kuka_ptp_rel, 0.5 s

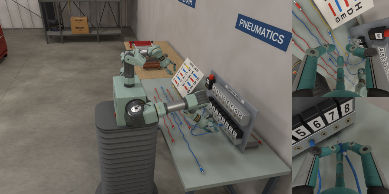R joints 104 1 -141 101 -164 93 69, 623 -101 106, 79 -32 -52, -60 -55 -58, 9, tips 0 -9 142, 13 6 144, -13 5 143. L joints 147 85 -121 125 -124 94 11, 448 431 328, 62 0 -79, 79 0 62, 31, tips 0 24 146, 20 -12 147, -20 -11 146. Torso joints 406. Base. Camera -142 -1183 1112, 19 83 -52, 98 -20 4

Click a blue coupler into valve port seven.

R: PTP_REL {A1 -1.87, A2 0.84, A3 -1.57, A4 -9.12, A5 3.07, A6 -9.80, A7 -1.77}
R: GRIP(0.0)
L: PTP_REL {A1 -0.01, A2 0.25, A3 -0.03, A4 0.01, A5 -0.06, A6 -0.02, A7 -0.17}
L: GRIP(30.6)
